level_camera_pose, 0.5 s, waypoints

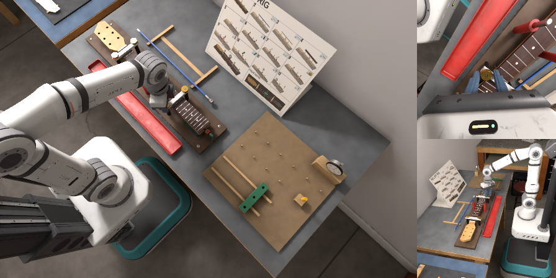R -164 800 385, 0 100 0, 2 0 100, 32. Camera 891, -2 95 31, 100 2 0
R459700346500600500502500600032

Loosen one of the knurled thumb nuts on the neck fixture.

R459700346500600500595500532032
